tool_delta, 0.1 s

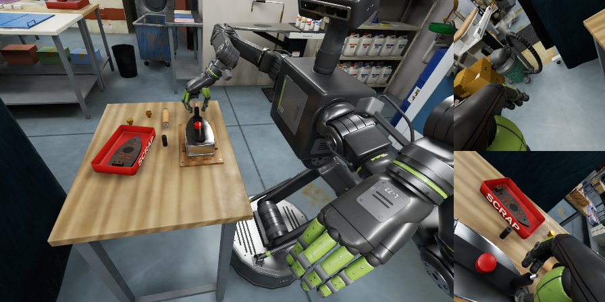R -87 432 745, -3 100 2, -98 -2 -19, 32, tips 15 23 124, 24 71 126, 6 70 125, -10 40 65, -22 40 59. L 165 308 154, -1 100 0, 89 1 45, 96, tips 15 12 123, 21 -106 124, 4 -106 125, -13 -107 122, -28 -104 102. Base. Camera 1406, 4 65 76, 100 -6 0

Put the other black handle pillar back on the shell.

R500500496t500500500i500501500m500500500r500500501l500500500 L500500500 B500500500
